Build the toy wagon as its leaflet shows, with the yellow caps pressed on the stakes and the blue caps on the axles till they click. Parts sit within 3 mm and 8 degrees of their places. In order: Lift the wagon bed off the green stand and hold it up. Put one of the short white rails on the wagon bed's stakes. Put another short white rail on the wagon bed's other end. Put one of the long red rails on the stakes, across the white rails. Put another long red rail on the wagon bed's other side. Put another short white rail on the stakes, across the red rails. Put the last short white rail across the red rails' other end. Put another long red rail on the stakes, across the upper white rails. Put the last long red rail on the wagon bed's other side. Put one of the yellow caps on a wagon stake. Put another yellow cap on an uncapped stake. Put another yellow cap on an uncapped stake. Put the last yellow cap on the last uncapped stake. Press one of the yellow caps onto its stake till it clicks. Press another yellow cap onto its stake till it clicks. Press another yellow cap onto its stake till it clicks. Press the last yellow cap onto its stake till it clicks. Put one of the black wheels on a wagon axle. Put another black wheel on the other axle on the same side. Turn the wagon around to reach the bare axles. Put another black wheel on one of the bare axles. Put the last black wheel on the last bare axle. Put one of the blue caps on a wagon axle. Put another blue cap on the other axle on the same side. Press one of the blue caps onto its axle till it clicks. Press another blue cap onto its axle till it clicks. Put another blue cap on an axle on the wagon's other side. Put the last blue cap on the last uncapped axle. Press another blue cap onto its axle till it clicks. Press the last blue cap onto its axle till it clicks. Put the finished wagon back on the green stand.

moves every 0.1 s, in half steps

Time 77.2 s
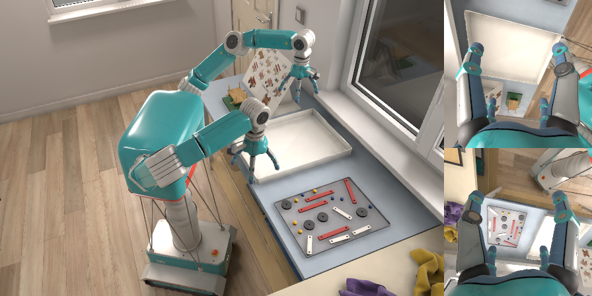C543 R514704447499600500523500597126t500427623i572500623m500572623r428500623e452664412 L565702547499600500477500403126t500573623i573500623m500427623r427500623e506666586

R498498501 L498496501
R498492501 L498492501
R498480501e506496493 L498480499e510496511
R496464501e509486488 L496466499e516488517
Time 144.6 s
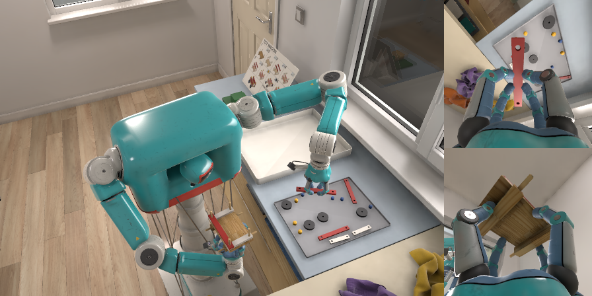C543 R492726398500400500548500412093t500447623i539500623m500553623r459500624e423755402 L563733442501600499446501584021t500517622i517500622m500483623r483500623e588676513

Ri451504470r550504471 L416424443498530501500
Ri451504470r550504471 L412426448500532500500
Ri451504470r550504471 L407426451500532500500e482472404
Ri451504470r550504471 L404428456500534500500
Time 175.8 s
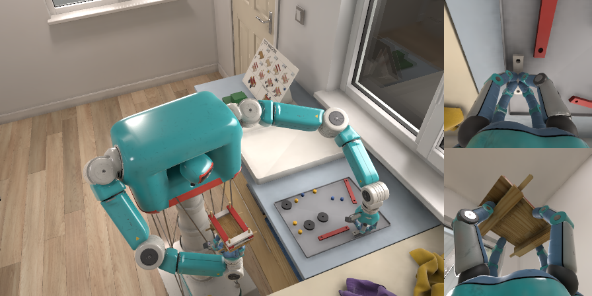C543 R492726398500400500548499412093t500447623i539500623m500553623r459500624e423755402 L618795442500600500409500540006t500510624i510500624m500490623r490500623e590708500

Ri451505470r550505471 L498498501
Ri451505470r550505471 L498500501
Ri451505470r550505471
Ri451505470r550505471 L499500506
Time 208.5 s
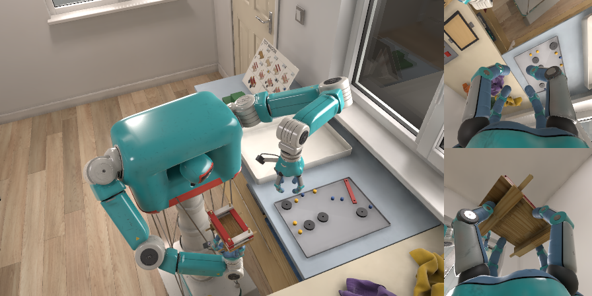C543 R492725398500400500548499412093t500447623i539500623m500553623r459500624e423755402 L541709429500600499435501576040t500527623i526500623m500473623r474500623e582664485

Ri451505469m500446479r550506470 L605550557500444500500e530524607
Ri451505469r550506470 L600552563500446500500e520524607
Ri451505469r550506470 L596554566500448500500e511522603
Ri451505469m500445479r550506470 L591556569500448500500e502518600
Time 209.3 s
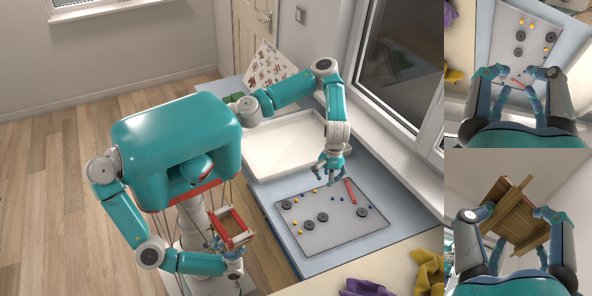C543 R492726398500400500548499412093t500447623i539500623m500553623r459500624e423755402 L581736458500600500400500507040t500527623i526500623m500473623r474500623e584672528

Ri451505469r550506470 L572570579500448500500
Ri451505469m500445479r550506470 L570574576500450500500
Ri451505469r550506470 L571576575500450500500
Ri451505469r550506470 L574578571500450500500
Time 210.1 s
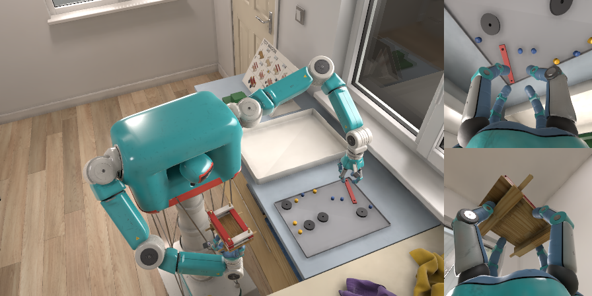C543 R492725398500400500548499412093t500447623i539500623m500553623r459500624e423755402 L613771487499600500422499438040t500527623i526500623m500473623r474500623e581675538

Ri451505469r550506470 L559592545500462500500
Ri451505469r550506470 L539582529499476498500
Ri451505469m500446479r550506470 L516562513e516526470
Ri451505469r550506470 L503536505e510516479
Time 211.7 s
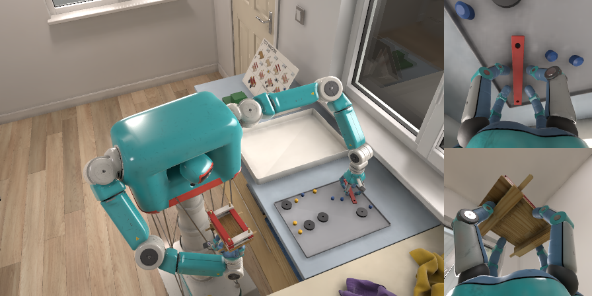C543 R492725398500400500548499412093t500447623i539500623m500553623r459500624e423756402 L620797492500600500432500427040t500527623i526500623m500473623r474500623e588688527

Ri451506469r550506470
Ri451506469m500445479r550506470 Li501500500
Ri451506469r550506470
Ri451506469r550506470
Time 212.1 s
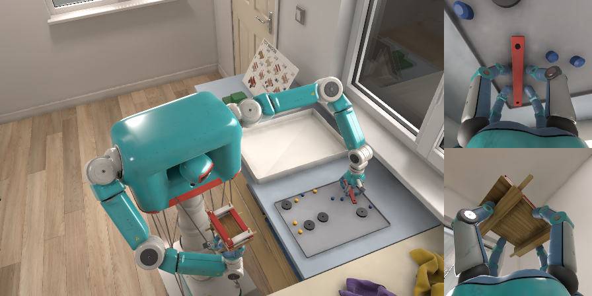C543 R492726398500400500548499412093t500447623i539500623m500553623r459500624e423756402 L620797492500600500432500427040t500527623i526500623m500473623r474500623e588689527

Ri451506469m500446479r550506470 Lt500495500i495500500m500505500r505500500
Ri451506469r550506470
Ri451506469r550506470 Lt500494500m500505500
Ri451506469m500445479r550506470 L499502503t500495500i495500500m500505500r505500500
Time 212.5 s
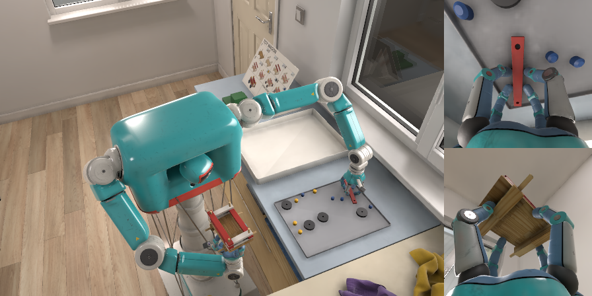C543 R492726398500400500548499412093t500447623i539500623m500553623r459500624e423756402 L620797492500600500432500427031t500522623i522500623m500478623r478500623e588689527

Ri451506469r550506470 Lt500495500i495500500m500505500r505500500
Ri451506469r550506470 Lt500495500i495500500m500505500r505500500
Ri451506469m500446479r550506470 Lt500499500i499500500m500505500r505500500
Ri451506469r550506470 Lt500497498i495500498m500505498r504500498
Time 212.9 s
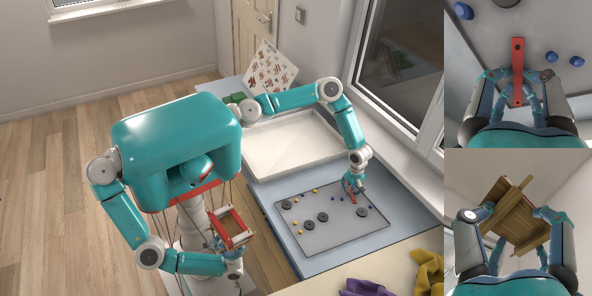C543 R492726398500400500548499412093t500447623i539500623m500553623r459500624e423756402 L620797492500600500432500427025t500519624i520500624m500481624r481500624e588689527

Ri451506469r550506470 Lt500493497i490500496m500509496r509500496
Ri451506469m500445479r550506470 Lt500490495i485500493m500513493r513500493
Ri451506469r550506470 L498492501i487500494
Ri451506469r550506470 L497466499
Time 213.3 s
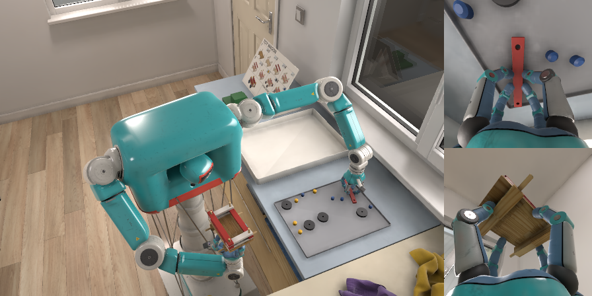C543 R492726398500400500548500412093t500447623i539500623m500553623r459500624e423756402 L620796492500600500432500427022t500517622i518500623m500482622r483500622e588689527

Ri451506469m500446479r550506470 L492432496r511500495
Ri451506469r550506470 L476404485500498500500
Ri451506469r550506470 L460392472500496500500
Ri451506469m500445479r550506470 L442396457500494500500
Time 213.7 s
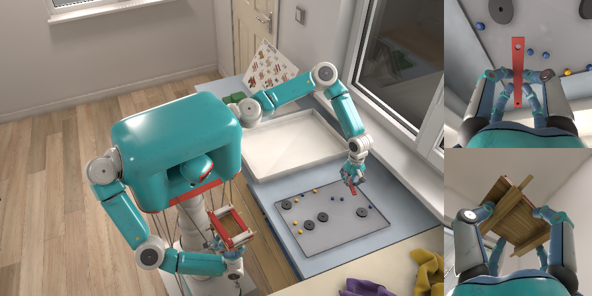C543 R492725398500400500548499412093t500447623i539500623m500553623r459500624e423756402 L614776487500600500433500426022t500517622i518500623m500482622r483500622e584679535

Ri451506469r550506470 L430406448501492502500
Ri451506469r550506470 L425410444501490502500
Ri451506469m500446479r550506470 L425412442498490501500
Ri451506469r550506470 L426414439498490501500
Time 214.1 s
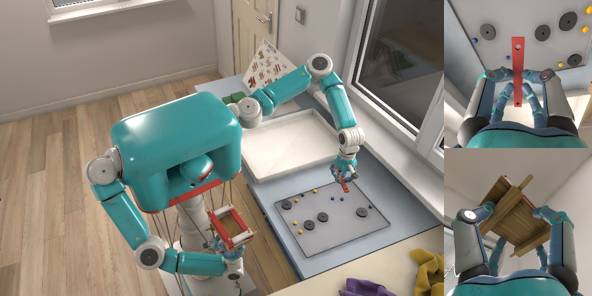C543 R492726398500400500548499412093t500447623i539500623m500553623r459500624e423756402 L598757475500600499438500421022t500517622i518500623m500482622r483500622e580673539

Ri451506469r550506470 L427416433500490500500
Ri451506469m500445479r550506470 L429418429500492500500
Ri451506469r550506470 L428418428499492503500
Ri451506469r550506470 L426420424499490503500e521492441
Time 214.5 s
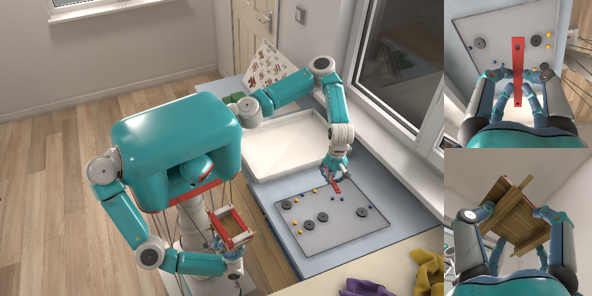C543 R492726398500400500548499412093t500447623i539500623m500553623r459500624e423756402 L583739460500600500444500417022t500517622i518500623m500482622r483500622e583673533

Ri451506469m500446479r550506470 L424424426500490500500
Ri451506469r550506470 L420426426500490500500
Ri451506469r550506470 L417432430498490501500
Ri451506469m500445479r550506470 L413432431498490501500
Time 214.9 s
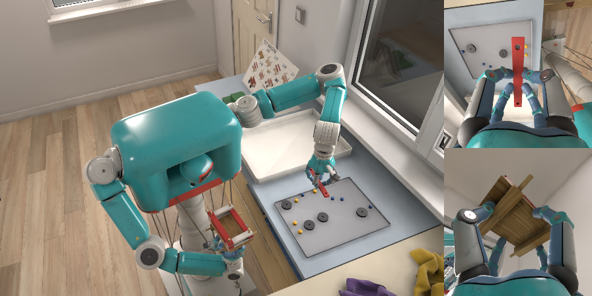C543 R492726398500400500548499412093t500447623i539500623m500553623r459500624e423755402 L565724444500600499450500414022t500517622i518500623m500482622r483500622e586670516

Ri451506469r550506470 L408434434501490502500e498478400
Ri451506469r550506470 L403438437501490502500e488470400
Ri451506469m500446479r550506470 L401440441498490501500e478466402
Ri451506469r550506470 L397442446498490501500e469464403
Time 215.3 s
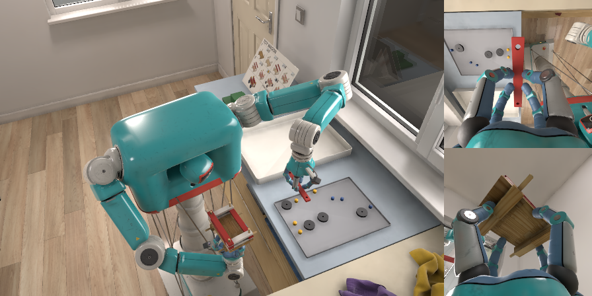C543 R492726398500400500548500412093t500447623i539500623m500553623r459500624e423755402 L544711430500600499456499410022t500517622i518500623m500482622r483500622e584664494

Ri451506469r550506470 L395446450498490501500
Ri451506469m500445479r550506470 L389450449498488501500
Ri451506469r550506470 L390458446500488500500
Ri451506469r550506470 L392468439500490500500
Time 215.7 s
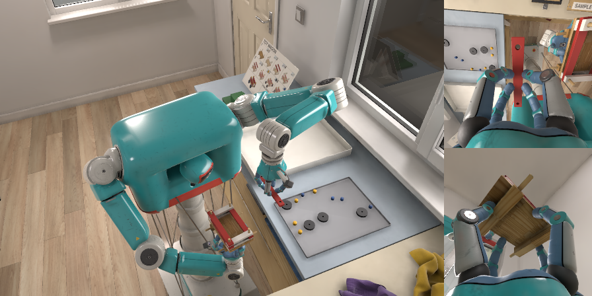C543 R492726398500400500548499412093t500447623i539500623m500553623r459500624e423755402 L521701418500600500464500407022t500517622i518500623m500482622r483500622e573657473

Ri451506469m500446479r550506470 L395480433498490501500e420474409
Ri451506469r550506470 L397492429498490501500
Ri451506469r550506470 L413504438498492501500
Ri451506469r550506470 L443522458
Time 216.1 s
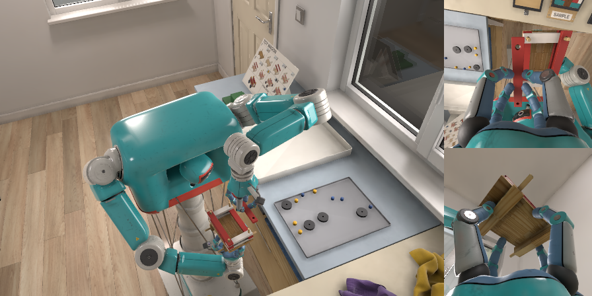C543 R492726398500400500548499412093t500447623i539500623m500553623r459500624e423756402 L501701404500600499470499405022t500517622i518500623m500482622r483500622e556653454

Ri451506469m500445479r550506470 L472528480498498501500
Ri451506469r550506470 L491516494i487501494
Ri451506469r550506470 L498502501
Ri451506469m500446479r550506470
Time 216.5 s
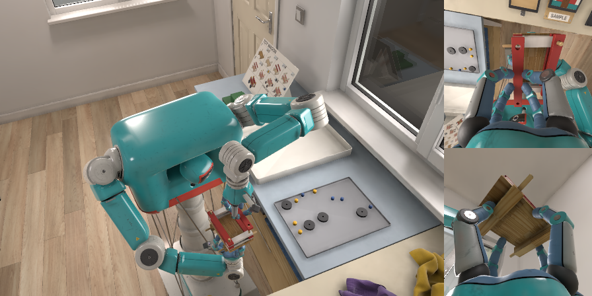C543 R492726398500400500548499412093t500447623i539500623m500553623r459500624e423756402 L499705402499600499471499404022t500517622i518500623m500482622r483500622e553655451

Ri451506469r550506470
Ri451506469r550506470 L499498503499500498500
Ri451506469r550506470 L498500501499498496500
Ri451506469r550506470 L497502499501498494500
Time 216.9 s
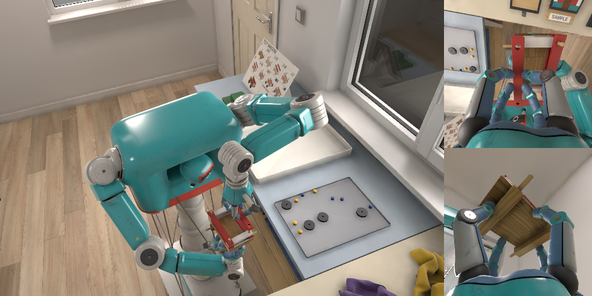C543 R492726398500400500548499412093t500447623i539500623m500553623r459500624e423756402 L499705402501600499471499404022t500517622i518500623m500482622r483500622e553655451

Ri451506469r550506470 L498506501
Ri451506469r550506470 L499510503
Ri451506469r550506470 L499512503
Ri451506469r550506470 L498512501
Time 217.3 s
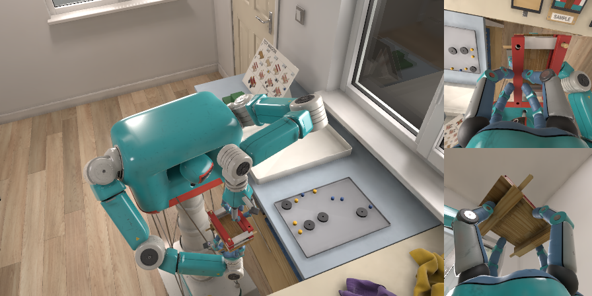C543 R492726398500400500548499412093t500447623i539500623m500553623r459500624e423756402 L499708402502600499471500404022t500517622i518500623m500482622r483500622e553655450

Ri451506469r550506470 L498506501
Ri451506469r550506470
Ri451506469r550506470
Ri451506469r550506470
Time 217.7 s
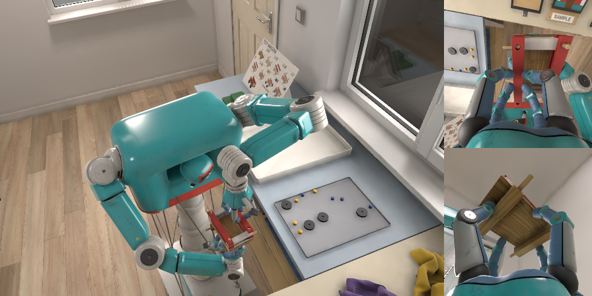C543 R492726398500400500548499412093t500447623i539500623m500553623r459500624e423756402 L499709402502600499471500404022t500517622i518500623m500482622r483500622e553656450

Ri451506469r550506470 L498502501
Ri451506469r550506470 L498512501
Ri451506469r550506470 L499516503
Ri451506469r550506470 L499510503
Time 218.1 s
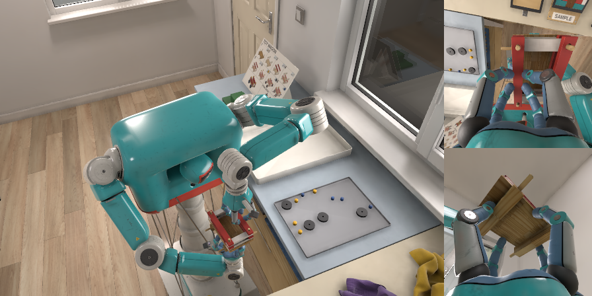C543 R492726398500400500548499412093t500447623i539500623m500553623r459500624e423756402 L499711402502600499471500404022t500517622i518500623m500482622r483500622e553657449

Ri451506469r550506470
Ri451506469r550506470
Ri451506469r550506470
Ri451506469r550506470 Lt500495498i492501496m500507497r507501497
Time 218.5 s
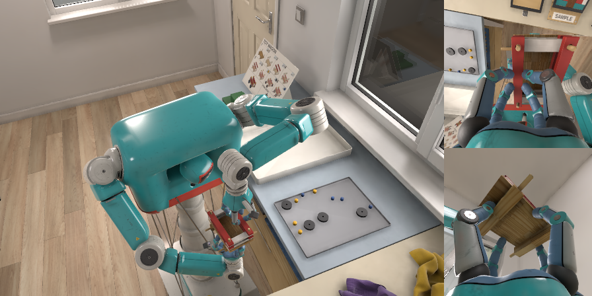C543 R492726398500400500548499412093t500447623i539500623m500553623r459500624e423756402 L499712402502600499471500404022t500517622i518500623m500482622r483500622e553657449

Ri451506469r550506470 Lt500499500i499500500m500501500r501500500
Ri451506469r550506470 L498498501t500501500i501500500m500499500r499500500
Ri451506469r550506470 Lt500502500i502500500m500498500r498500500
Ri451506469r550506470 L501486502t500504500i503500500m500497500r497500500
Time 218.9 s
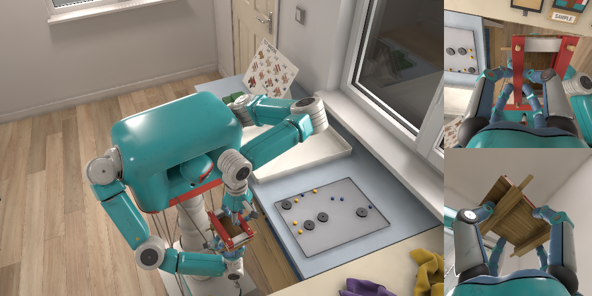C543 R492726398500400500548499412093t500447623i539500623m500553623r459500624e423756402 L499711402502600499471500404026t500520623i520500623m500480623r480500623e553657449

Ri451506469r550506470 L501460502t500506500i506500500m500495500r494500500
Ri451506469r550506470 L513442516500494500500t500506500i506500500m500494500r494500500
Ri451506469r550506470 L540446546500478500500t500504500m500496500
Ri451506469r550506470 L568462570498460501500t500501500i502500500r498500500
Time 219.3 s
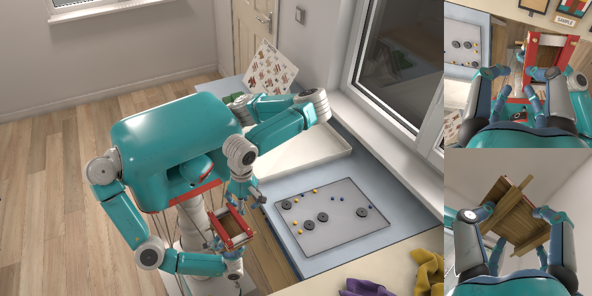C543 R492726398500400500548499412093t500447623i539500623m500553623r459500624e423755402 L505701408502600499482500402038t500526623i525500623m500475623r475500623e556653454

Ri451506469r550506470 L585486585498450501500e574484593
Ri451506469r550506470 L588514581500444500500e571496597
Ri451506469r550506470 L585542563501440502500e564514585
Ri451506469r550506470 L582566544501438502500e555528569
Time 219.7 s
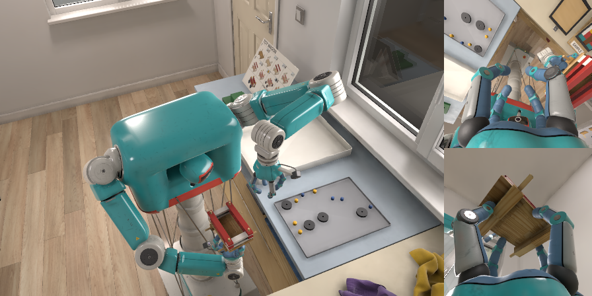C543 R492725398500400500548499412093t500447623i539500623m500553623r459500624e423755402 L524707423501600499525499403037t500525623i526500623m500475623r475500623e572652474

Ri451506469r550506470 L578586530500438500500e545536554
Ri451506469r550506470 L572600524500438500500e539542544
Ri451506469r550506470 L568604527500442500500e537546541
Ri451506469r550506470 L564606532500448500500e534546540
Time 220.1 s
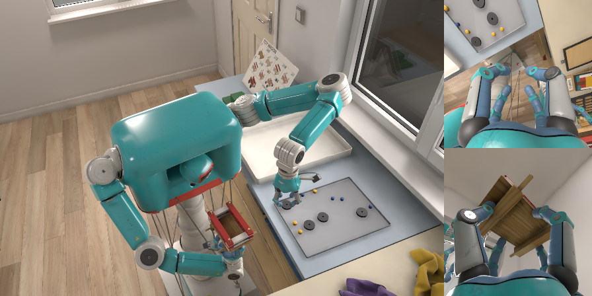C543 R492725398500400500548499412093t500447623i539500623m500553623r459500624e423755402 L539729429501600500565499424037t500525623i526500623m500475623r475500623e581661485

Ri451506469r550506470 L557608539500452500500e529546541
Ri451506469r550506470 L549608544498454501500e525546541
Ri451506469r550506470 L542608552498456501500e522546541
Ri451506469r550506470 L534608559500458500500
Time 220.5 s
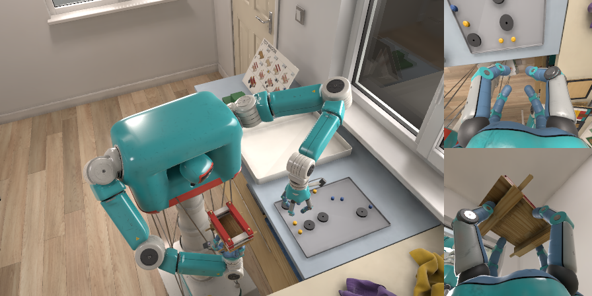C543 R492726398500400500548499412093t500447623i539500623m500553623r459500624e423755402 L550753439500600500587500450037t500525623i526500623m500475623r475500623e586671494

Ri451506469r550506470 L526608564500462500500
Ri451506469r550506470 L519608562500464500500
Ri451506469r550506470 L516608557500468500500
Ri451506469r550506470 L511600545498476501500e507550507
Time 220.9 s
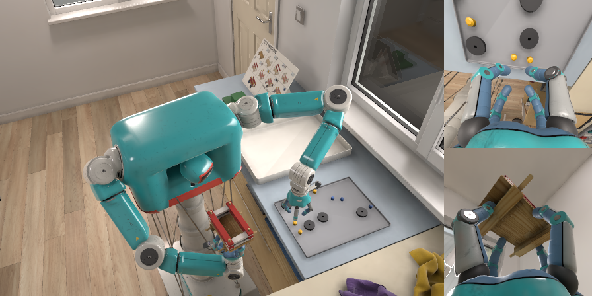C543 R492726398500400500548499412093t500447623i539500623m500553623r459500624e423755402 L554777451500600501597500474037t500525623i526500623m500475623r475500623e590683500

Ri451506469r550506470 L506580527497486499500e503542493
Ri451506469r550506470 L501552512499496498500
Ri451506469r550506470 L499522503
Ri451506469r550506470
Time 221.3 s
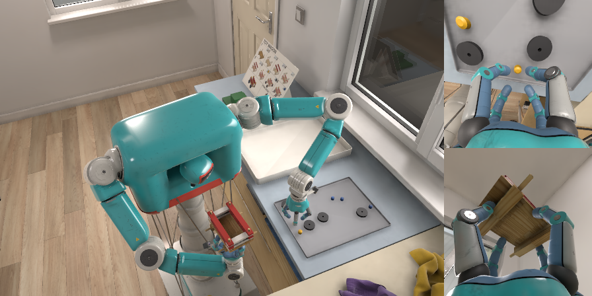C543 R492725398500400500548499412093t500447623i539500623m500553623r459500624e423756402 L554787453500600500597500478037t500525623i526500623m500475623r475500623e590689499

Ri451506469r550506470
Ri451506469r550506470
Ri451506469r550506470 L498504501t500495500i495500500m500505500r504500500
Ri451506469r550506470 L498522501
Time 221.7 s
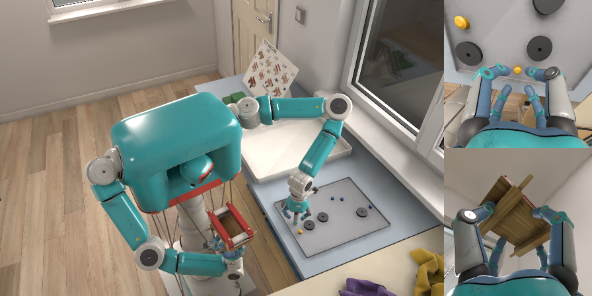C543 R492726398500400500548499412093t500447623i539500623m500553623r459500624e423756402 L554788453500600500597500477034t500523623i524500623m500476623r476500623e590690498

Ri451506469r550506470 L499532503t500495500i495500500m500505500r504500500
Ri451506469r550506470 L499530503t500499499i498500499m500502499
Ri451506469r550506470 L499524503t500495498i492500497m500508497r508500497
Ri451506469r550506470 L498520501t500499500i498500500m500501500r501500500
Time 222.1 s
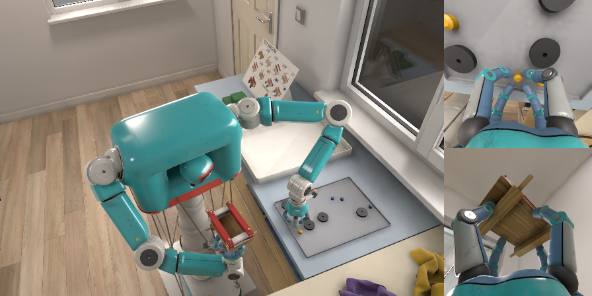C543 R492726398500400500548499412093t500447623i539500623m500553623r459500624e423756402 L554795454500600500597500477023t500519622i518500622m500482622r481500622e590694496

Ri451506469r550506470 L498514501t500495498i492500497m500507497r507500497
Ri451506469r550506470 L498506501t500491496i487500494m500512494r512500494
Ri451506469r550506470 Lt500502501i503500501m500498501r498500501
Ri451506469r550506470 Lm500494503r495500503
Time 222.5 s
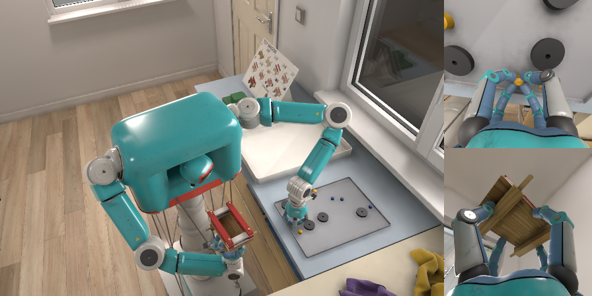C543 R492726398500400500548499412093t500447623i539500623m500553623r459500624e423756402 L554797454500600500597500477016t500516621i514500621m500486620r485500621e590696496

Ri451506469r550506470 Lt500507503i509500504m500491504r493500504
Ri451506469r550506470 Lt500503501i504500502m500495502r496500502
Ri451506469r550506470 Lt500496501i496500501m500503501r504500501
Ri451506469r550506470 Lt500495500i495500500r505500500
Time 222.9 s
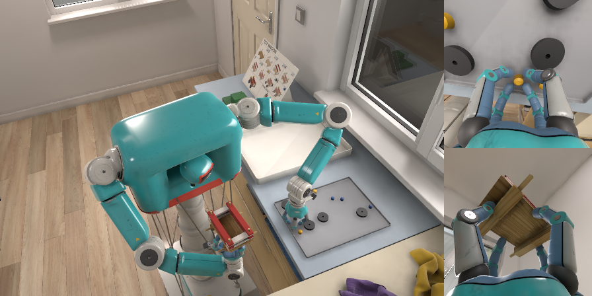C543 R492726398500400500548499412093t500447623i539500623m500553623r459500624e423756402 L554797454500600500597500477024t500518624i518500624m500481624r481500624e590696496

Ri451506469r550506470 Lt500495500i494500500m500505500r506500500
Ri451506469r550506470 Lt500494499i494500499m500506499r506500499
Ri451506469r550506470 Lt500498499i497500498m500503498r503500498
Ri451506469r550506470 Lt500494498i491500496m500509496r509500496
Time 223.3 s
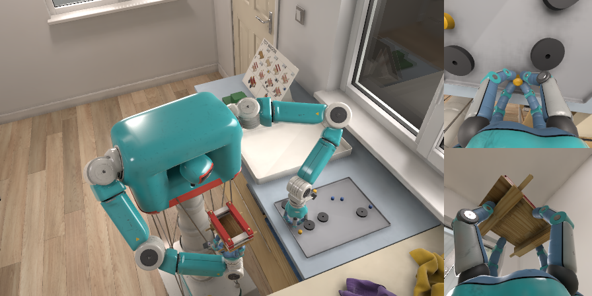C543 R492726398500400500548499412093t500447623i539500623m500553623r459500624e423756402 L554797454500600500597500477014t500513623i513500623m500486623r487500623e590696496

Ri451506469r550506470 Lt500490495i485500492m500515492r515500492
Ri451506469r550506470 Lt500487493i481500489m500518490r518500489
Ri451506469r550506470 L500488500r517500490
Ri451506469r550506470 L500464500i483500490
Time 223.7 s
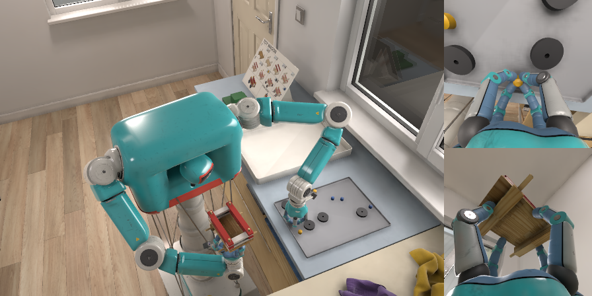C543 R492726398500400500548499412093t500447623i539500623m500553623r459500624e423756402 L554795454500600500597500477010t500511622i511500622m500488622r488500622e590696496

Ri451506469r550506470 L499434496e499452510
Ri451506469r550506470 L494404484500504500500e497438509
Ri451506469r550506470 L490388471500508500500m500516491
Ri451506469r550506470 L486386457500510500500
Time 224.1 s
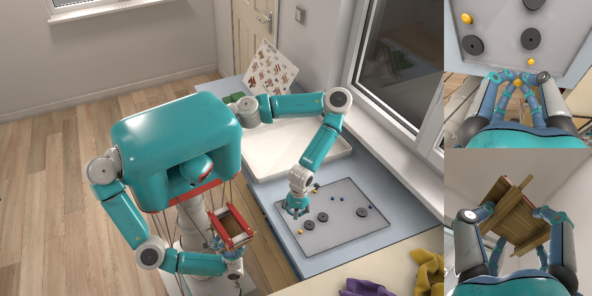C543 R492726398500400500548499412093t500447623i539500623m500553623r459500624e423755402 L553775449500600500596500474010t500511622i511500622m500488622r488500622e590684499

Ri451506469r550506470 L483386446500514500500
Ri451506469r550506470 L478388442501516502500
Ri451506469r550506470 L474390443502516499500e484450465
Ri451506469r550506470 L467390447502516499500e480446463
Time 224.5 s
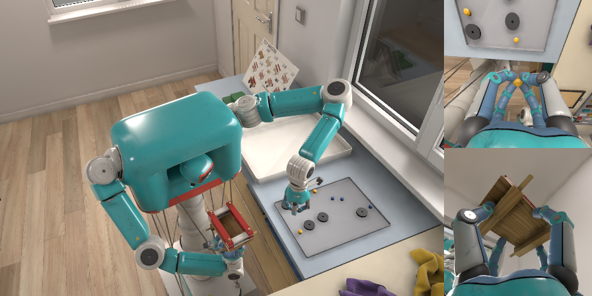C543 R492726398500400500548499412093t500447623i539500623m500553623r459500624e423755402 L548751437501600500593499462010t500511622i511500622m500488622r488500622e587673494

Ri451506469r550506470 L459390453500518500500
Ri451506469r550506470 L453388459500520500500
Ri451506469r550506470 L450388464500520500500
Ri451506469r550506470 L442392471500520500500
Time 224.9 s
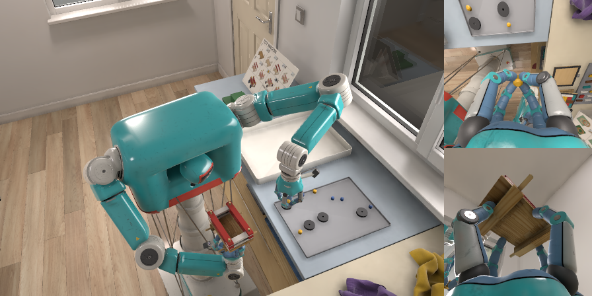C543 R492726398500400500548499412093t500447623i539500623m500553623r459500624e423756402 L538727428501600500586499449010t500511622i511500622m500488622r488500622e582663486

Ri451506469r550506470 L437394477500522500500
Ri451506469r550506470 L432394481500526500500e460448464
Ri451506469r550506470 L428400476500528500500
Ri451506469r550506470 L422414463499528498500
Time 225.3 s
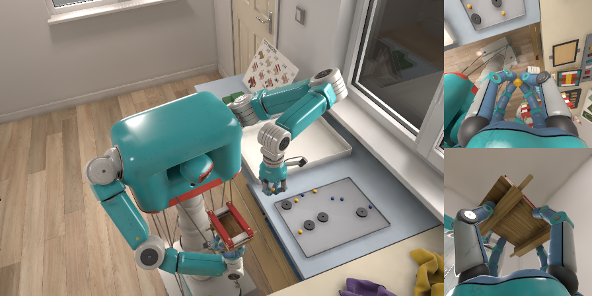C543 R492726398500400500548499412093t500447623i539500623m500553623r459500624e423756402 L523706422501600500575499434010t500511622i511500622m500488622r488500622e573652478

Ri451506469r550506470 L419436443500526500500
Ri451506469r550506470 L421464421500526500500
Ri451506469r550506470 L422484405500524500500
Ri451506469r550506470 L426494400499522498500
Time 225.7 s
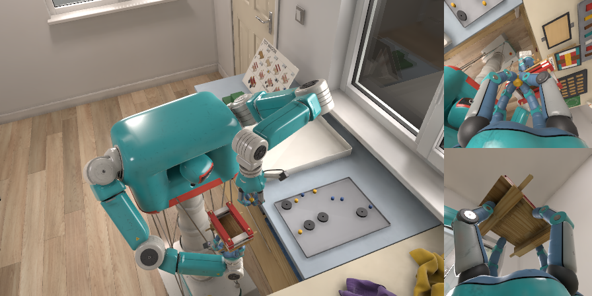C543 R492726398500400500548500412093t500447623i539500623m500553623r459500624e423756402 L506699404501600500561499421010t500511622i511500622m500488622r489500622e558649459

Ri451506469r550506470 L428498399497520499500
Ri451506469r550506470 L430500402497520499500
Ri451506469r550506470 L440506417499518498500
Ri451506469r550506470 L459520446497512499500
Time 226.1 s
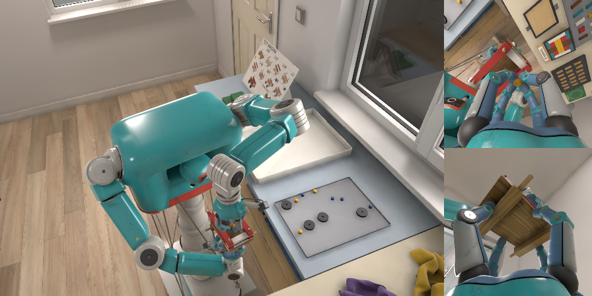C543 R492726398500400500548500412093t500447623i539500623m500553623r459500624e423756402 L492700385502600500549499413010t500511622i511500622m500488622r489500622e538653443

Ri451506469r550506470 L480526473498506501500
Ri451506469r550506470 L495514489
Ri451506469r550506470
Ri451506469r550506470
